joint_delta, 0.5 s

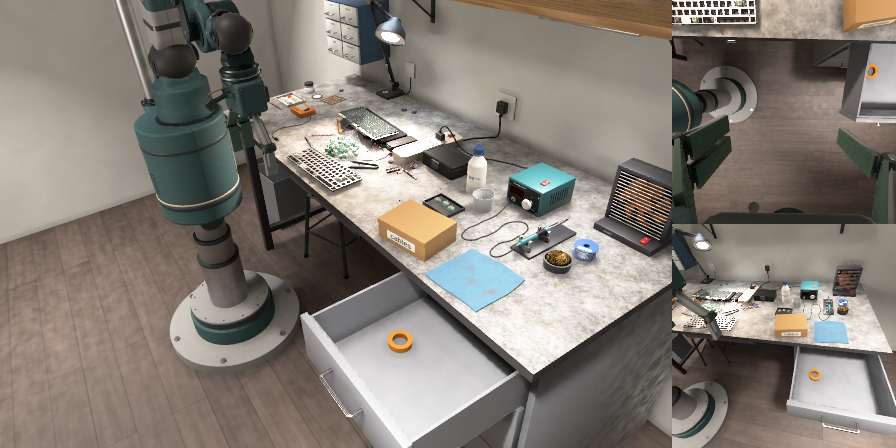R joints 87 9 141 0 90 -87, 56 -543 993, 0 0 -100, 0 -100 0, 164. Torso joints 187. Camera -294 -1604 1543, 38 73 -57, 86 -51 -9

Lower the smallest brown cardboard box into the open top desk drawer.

R446552500498500696499
